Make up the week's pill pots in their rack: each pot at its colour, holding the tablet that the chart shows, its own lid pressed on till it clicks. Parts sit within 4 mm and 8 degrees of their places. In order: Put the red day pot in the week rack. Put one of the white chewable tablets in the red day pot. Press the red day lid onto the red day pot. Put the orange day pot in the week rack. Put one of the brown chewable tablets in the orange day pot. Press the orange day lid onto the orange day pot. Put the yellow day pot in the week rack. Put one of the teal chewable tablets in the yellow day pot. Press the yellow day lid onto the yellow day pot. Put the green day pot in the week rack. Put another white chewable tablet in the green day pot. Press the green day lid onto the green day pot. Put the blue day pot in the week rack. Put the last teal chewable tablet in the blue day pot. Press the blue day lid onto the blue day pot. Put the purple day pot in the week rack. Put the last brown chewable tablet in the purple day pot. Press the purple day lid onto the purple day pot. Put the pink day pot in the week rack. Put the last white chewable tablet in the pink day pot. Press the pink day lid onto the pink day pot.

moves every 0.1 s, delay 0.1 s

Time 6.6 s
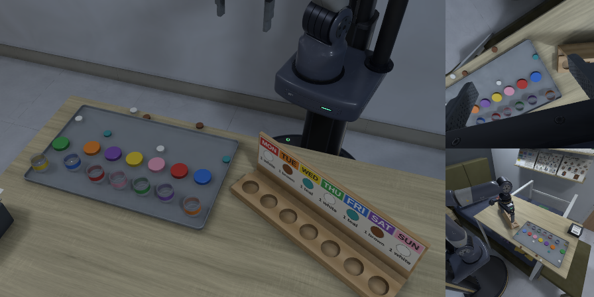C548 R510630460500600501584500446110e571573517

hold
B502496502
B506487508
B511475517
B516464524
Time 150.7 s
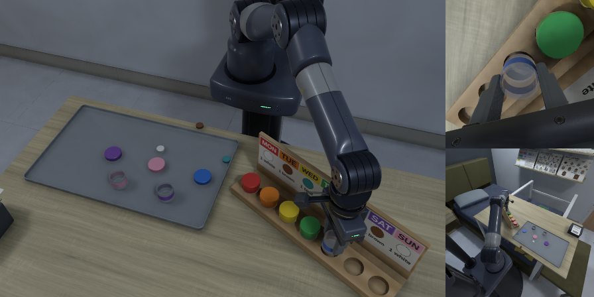C548 R557706362500600500476500597040e538621441

R500509501
hold
R499501501
hold
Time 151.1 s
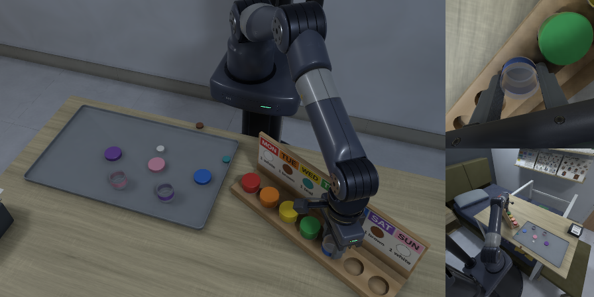C548 R557710362500600500476500597040e538622440

hold
R499500501500500500514
R499500501500500500505
hold
hold
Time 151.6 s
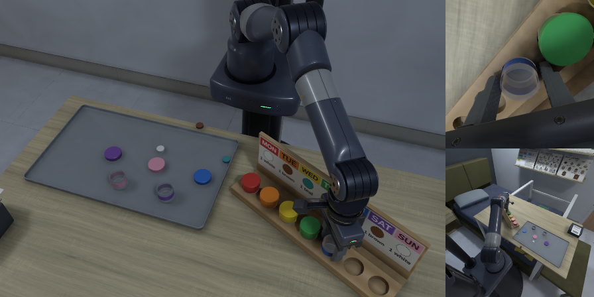C548 R557711362500600500476500597053e538622440

hold
hold
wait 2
R500484502
R498469503
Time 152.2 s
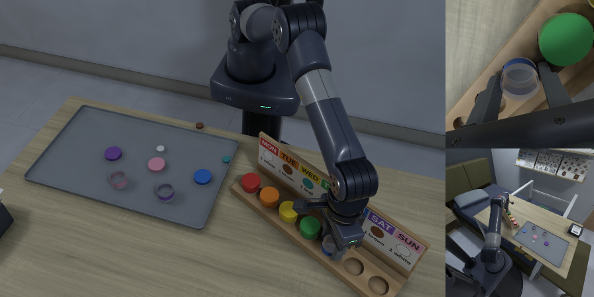C548 R557708362500600500476500597045e538621440

R488463511499504500500
R477465520500507500500
R467471529500509500500
R461480535500510500495
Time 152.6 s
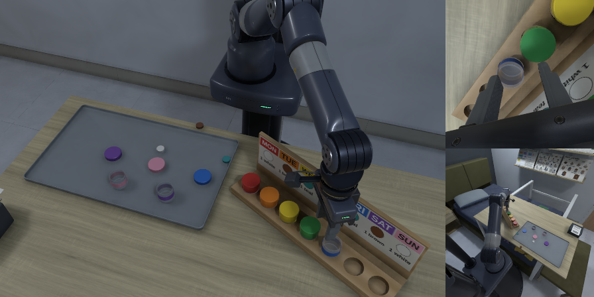C548 R550695368500600500483500599045e535611446

R459487538500510500500
R458490539500510500500
R458493540501510500500
R459495540501510500500
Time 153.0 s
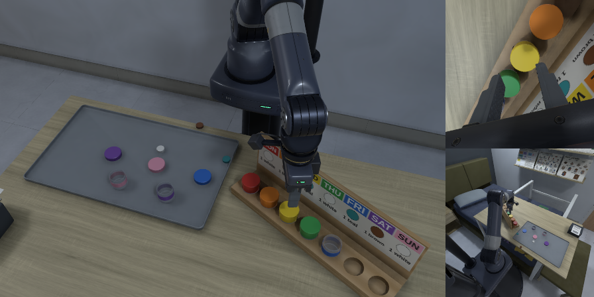C548 R533690384500600499499501600040e526595459

R460497541500510500500
R462498543500510500500
R463501545500510500500
R466504546501510501500
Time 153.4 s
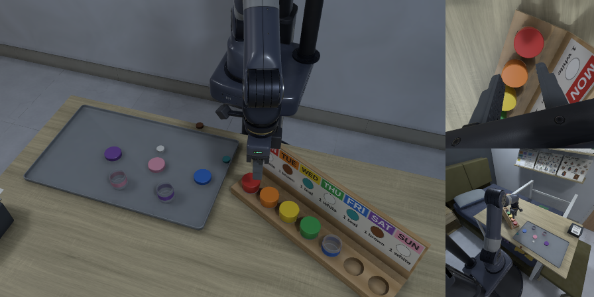C548 R516689402501600499514501599040e518585472

R470509547501510501500
R473515547500510500500
R476522545500509500500
R481526540501506501500
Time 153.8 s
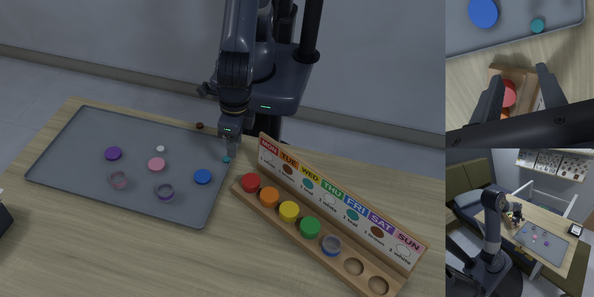C548 R503695422500600499529501596040e513580484

R488526527501503501500
R494523514
R498513505
R499504502
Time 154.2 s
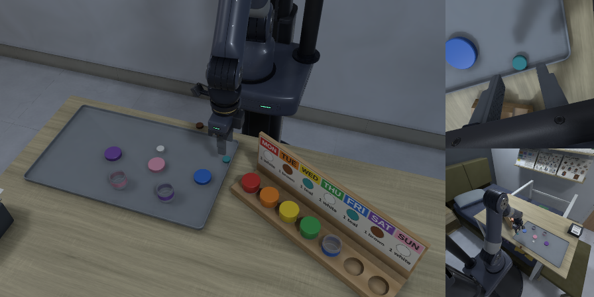C548 R499705432500600500532500595040e511580484

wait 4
R500500500
R501500499
hold
hold
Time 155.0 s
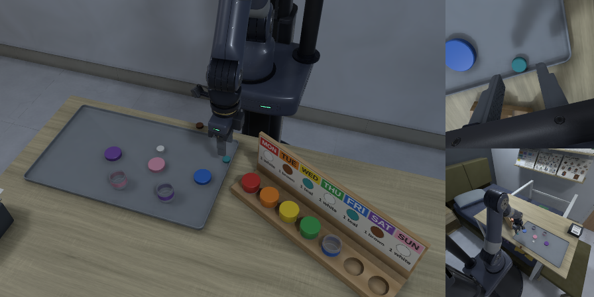C548 R499706432500600500532500595040e510580483

R499500501
hold
R500505501
R500513500
R499520500
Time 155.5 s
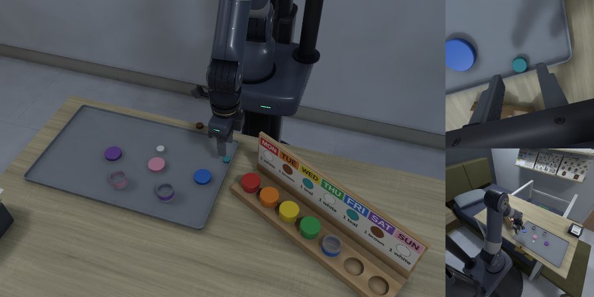C548 R499707432500600500532500595040e510581482

R499522500
R499517500
R500512501
R500507501499500500478
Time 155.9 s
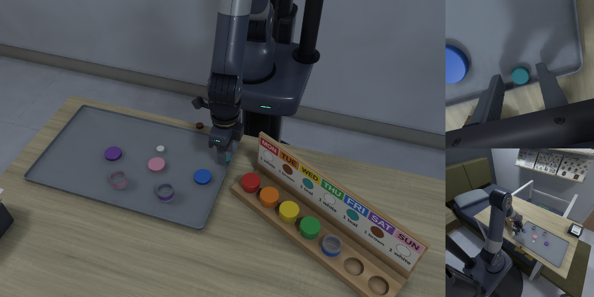C548 R499716431500600500532500595040e508585474

R500503501
hold
hold
hold
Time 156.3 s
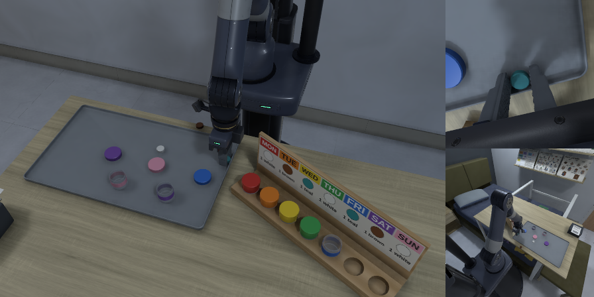C548 R499717431500600499532501595022e508585473

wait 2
R500490501
R500480501
R500476500
R499479500
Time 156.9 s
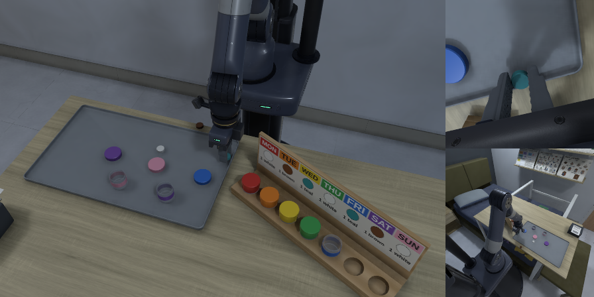C548 R499713431500600499532501595021e509583477

R499487501
hold
hold
R500500500
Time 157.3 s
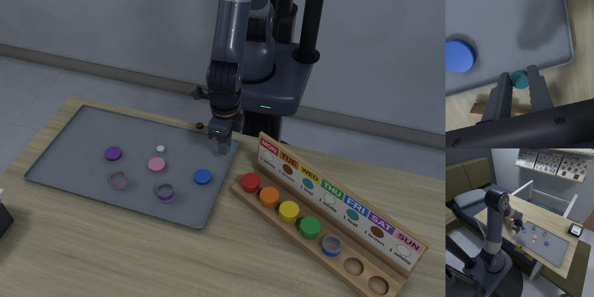C548 R499707432500600499532501595021e510581482

R501497499
R504486494500498500500
R508474487500495500500
R515471475500493500500
R522473464501491499500
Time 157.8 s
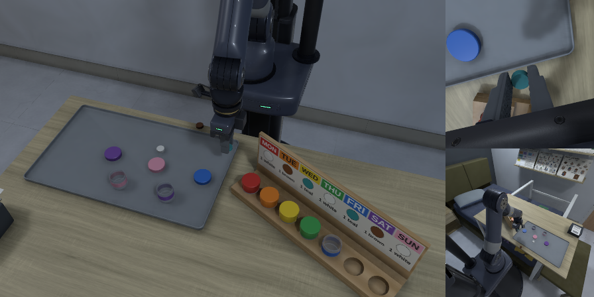C548 R501702429499600499529501596021e512580484

R527480459501490499500
R529484456500490500500
R531487456499490500500
R532488457499490499500
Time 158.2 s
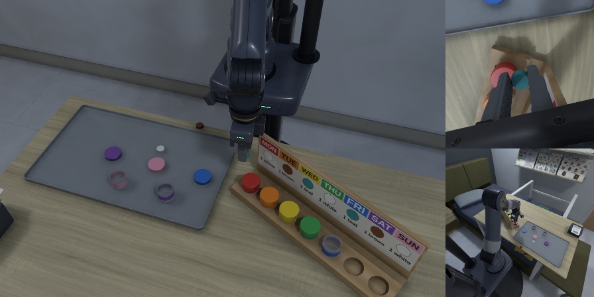C548 R513691409499600500513500599021e517583476

R534490458500490499500
R536493460500490500500
R537497461499490500500
R538499461499490500500
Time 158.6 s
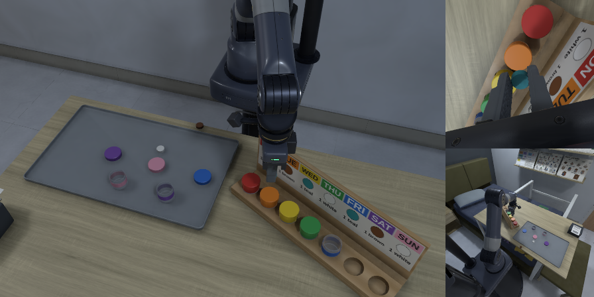C548 R529688390499600500498500600021e524591464

R539502461500490499500
R538506461500490499500
R536511461499490500500
R534516464499491500500
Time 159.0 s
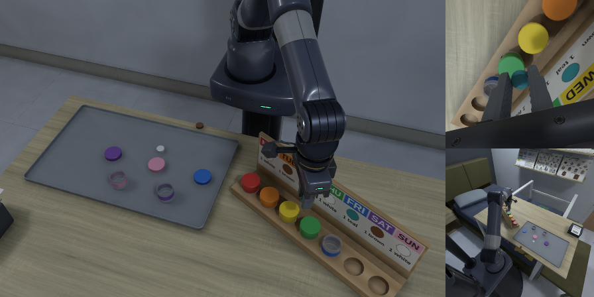C548 R543689375500600501485499599021e530601453

R526525472499495499500
R517531481
R508528491
R502520498
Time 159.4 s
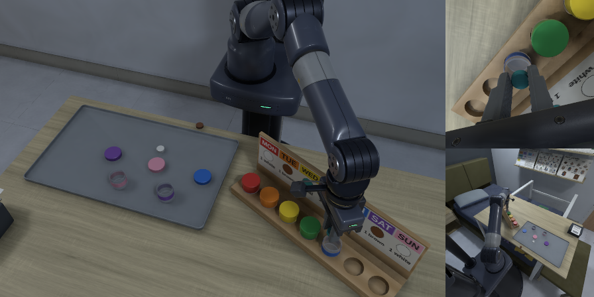C548 R555700362500600501477499597021e537618442

R499510501
hold
hold
hold
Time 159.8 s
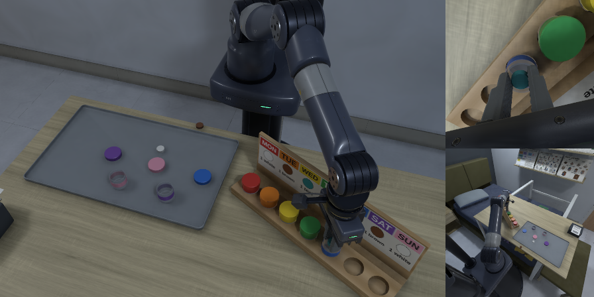C548 R556705362500600500477500597021e537620441

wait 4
R499498502
hold
hold
hold
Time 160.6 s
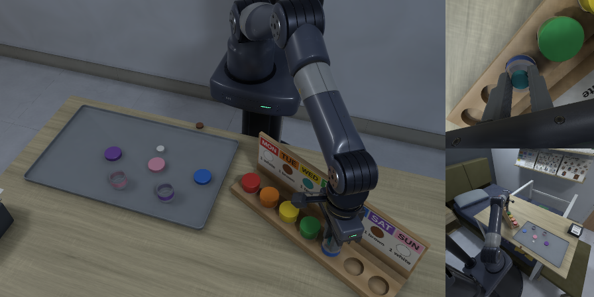C548 R556705362500600500477500597021e537620441

R500499501500500500507
hold
hold
hold
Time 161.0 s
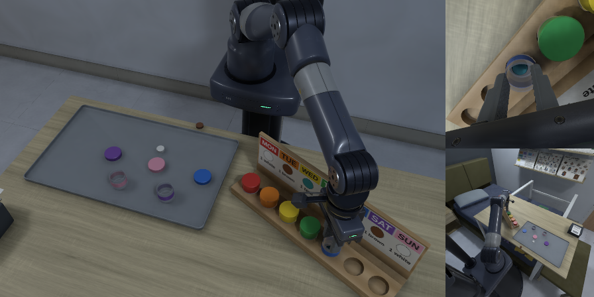C548 R556705362500600500477500597028e537620441

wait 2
R497485503
R493472506
R482467514
R471470523
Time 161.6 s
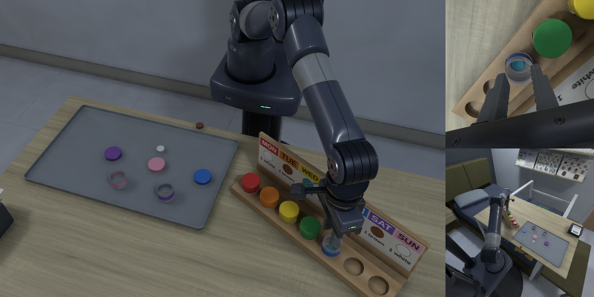C548 R552696364500600500477500597028e535613444

R463475529
R459483532500500500536
R457489533
R456492534
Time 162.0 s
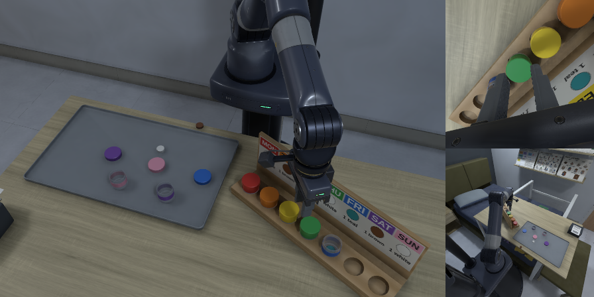C548 R535688377501600499477501597037e526598456

R457496534
R457499533
R457502533
R457504533
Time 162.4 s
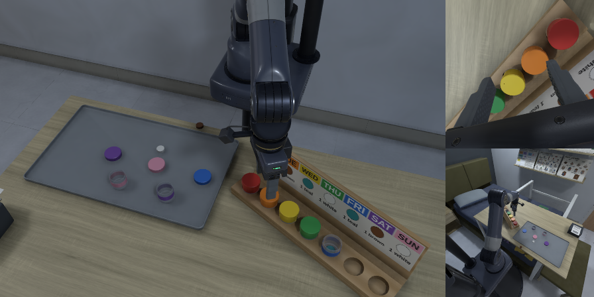C548 R519688390501600499477501597064e519591464

R457507533500500501500
R458510533
R459513532
R459516531
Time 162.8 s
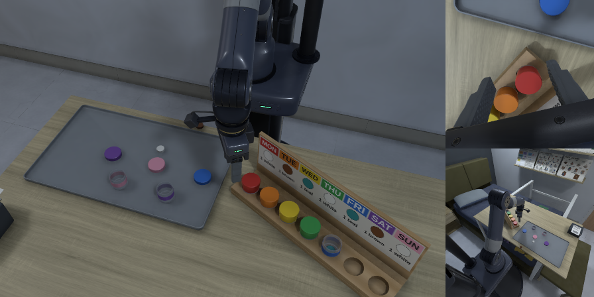C548 R501692404500600499477501597064e512585473

R462521529
R469525525
R480525517
R490521508
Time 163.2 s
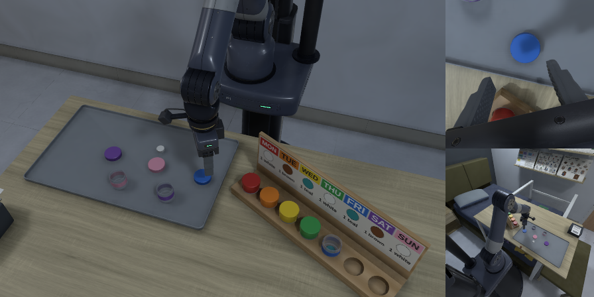C548 R486702415501600499477501597064e505585475

R496512503
hold
hold
hold
hold
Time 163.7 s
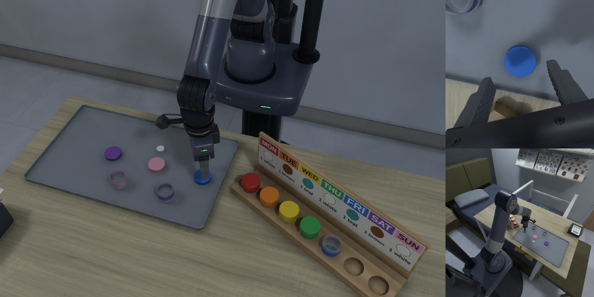C548 R484706416500600500477500597064e503586473

hold
R501500500
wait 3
R499509501
R499518501
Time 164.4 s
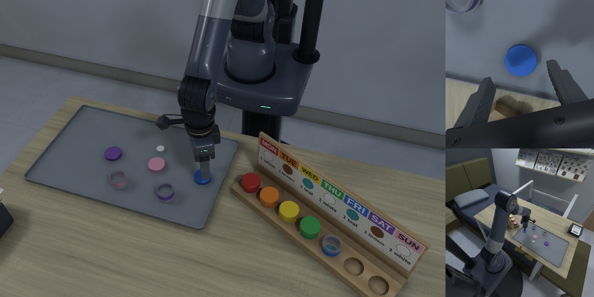C548 R485706416500600500477500597064e503587473

R498522502
R498520502
R499514501
R500509501500500500473
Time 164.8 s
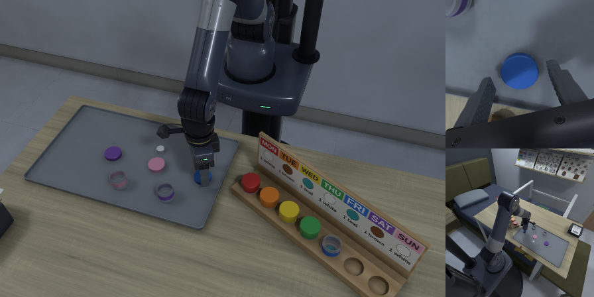C548 R484715416500600500477500597064e501590467

R500504501
R500502501
hold
hold
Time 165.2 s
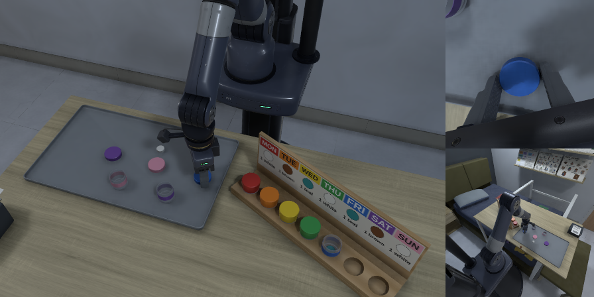C548 R484718416500600500477500597046e501592466

hold
hold
R500490501
R500481501
R500476501
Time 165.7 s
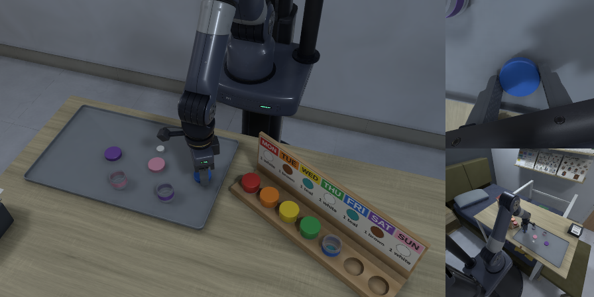C548 R484714416500600500477500597045e501590468

R500478500
R500486500
hold
hold
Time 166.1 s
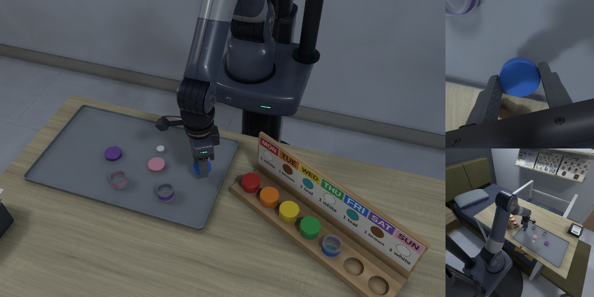C548 R484708416500600500477500597045e503587472

hold
R505486497
R512473492
R523469484
R533472477
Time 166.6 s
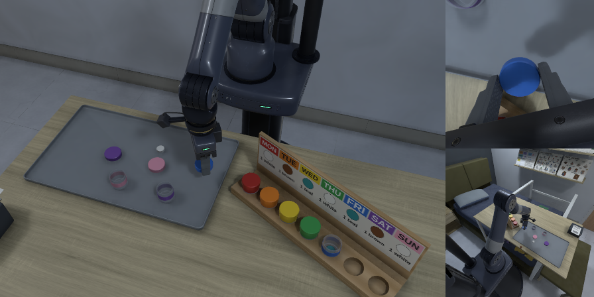C548 R487702414500600500477500597045e505585474

R539477472
R541481470
R542485469
R542487470
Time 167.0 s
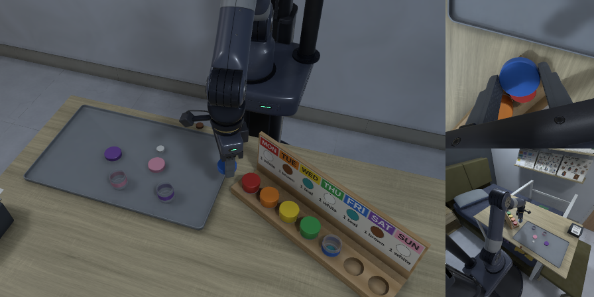C548 R505691401500600500477500597045e514586471

R542489470
R543491469
R543494469
R543497469
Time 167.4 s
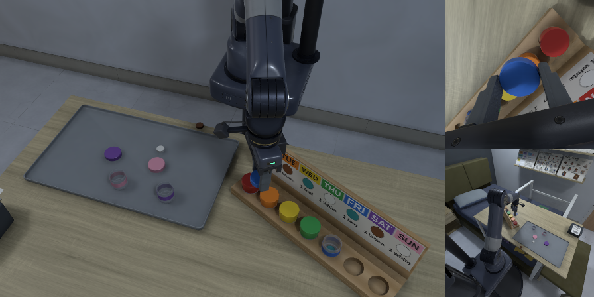C548 R521687389499600500477500597045e520590465

R543501468
R543504469
R542508470
R540513471
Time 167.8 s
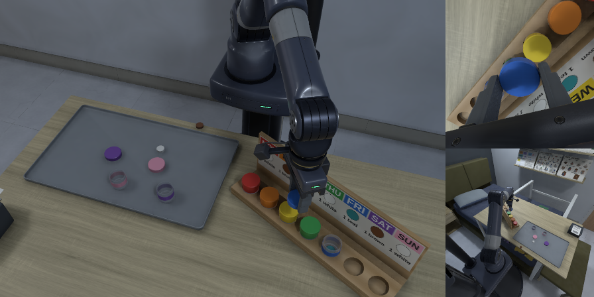C548 R542688373499600500477500597045e531603451

R535522474
R528528480
R516527489
R505523496
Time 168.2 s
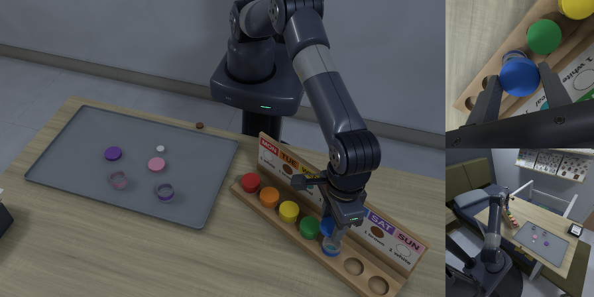C548 R556696363499600500477500597045e537616443

R500513500
hold
hold
hold
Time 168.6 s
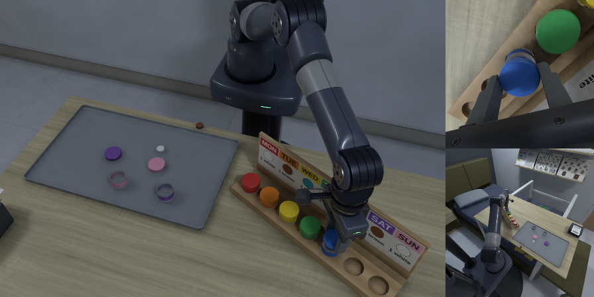C548 R557703362500600500477500597045e538619441

hold
R499499502
R498498502
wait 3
R500503501
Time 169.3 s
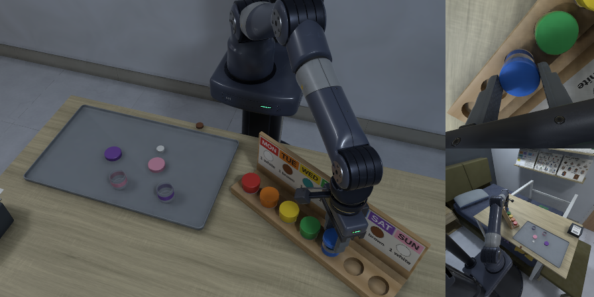C548 R557703362500600500477500597045e538619442

R500506501
R499508501
R499508501
R499509501
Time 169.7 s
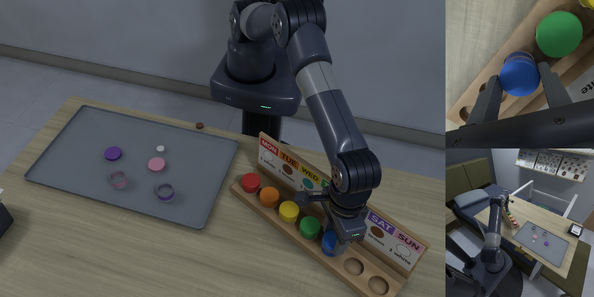C548 R557706362500600500477500597045e538620441

R500508502
R500507502
R500509502
R499509502
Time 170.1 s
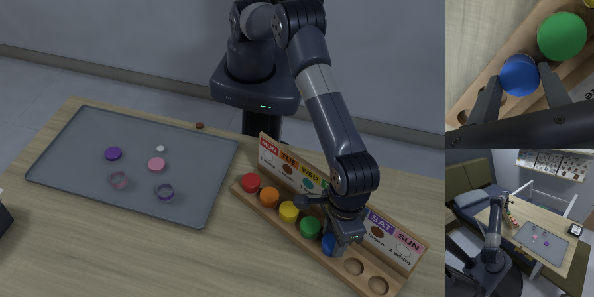C548 R557708362500600499477501597046e538621441

hold
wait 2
R499500502
R499494502
R499493501
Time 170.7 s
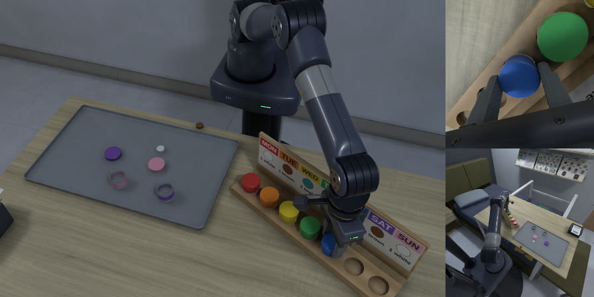C548 R557708362500600499477501597045e538621441

hold
hold
hold
R500502502
R500504502500500500514
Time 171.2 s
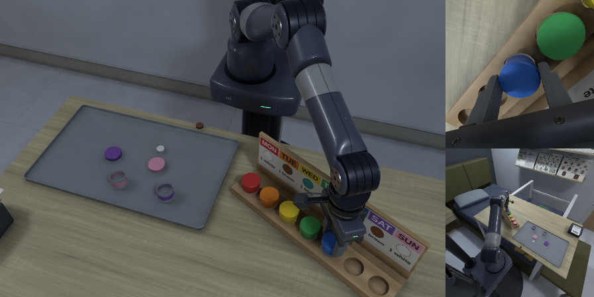C548 R557707362500600500477500597045e538620441

R500503501500500500505
hold
R499499501
hold
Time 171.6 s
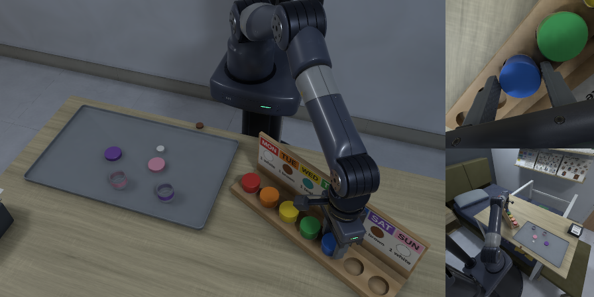C548 R557708362500600500477500597050e538621440

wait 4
R499484501
R496470503
R483464508
R468468513
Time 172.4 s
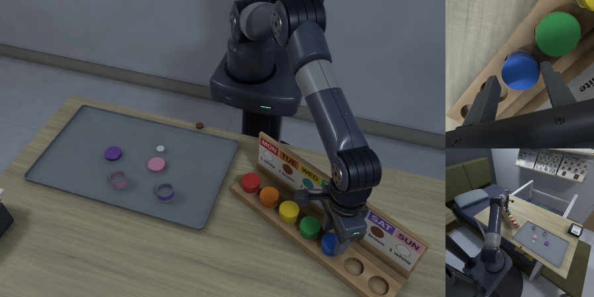C548 R556702363500600499477500597050e537618442

R457474517
R452483520
R449489521
R447493521
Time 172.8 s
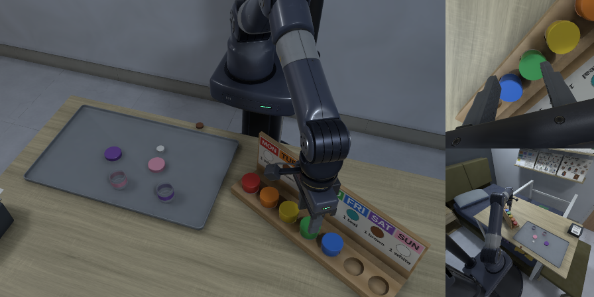C548 R540691369500600499477500597050e528605449

R448496521
R447498522
R447499522
R447500522
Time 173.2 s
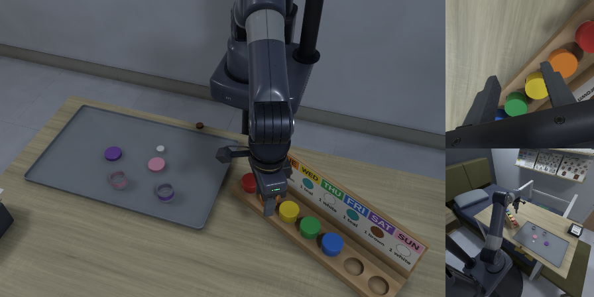C548 R514689379500600500477500597050e515596458

R448502521
R448504521
R448504521
R447505521
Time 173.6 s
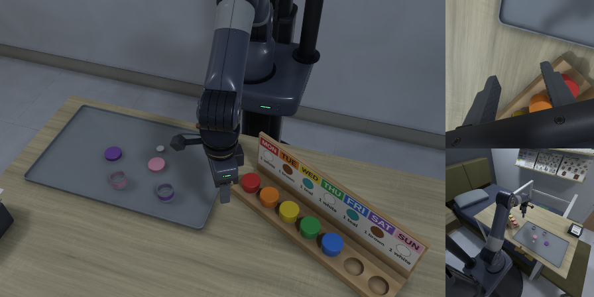C548 R492691388500600500477500597050e505593463

R448506521
R449506521
R448506521
R448506521
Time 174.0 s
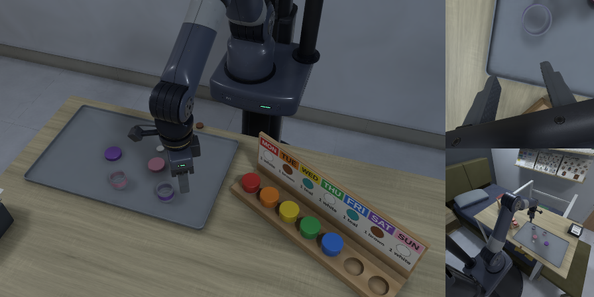C548 R472693396501600500477500597050e498593465

R449506520500500501500
R448506521
R449505521
R449504521
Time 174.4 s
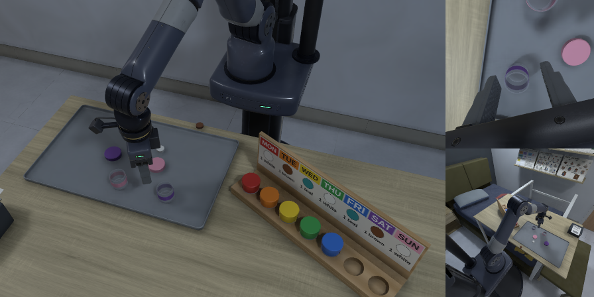C548 R449696405500600500477500597050e487595467

R448504521
R449504520
R455504518
R465502514
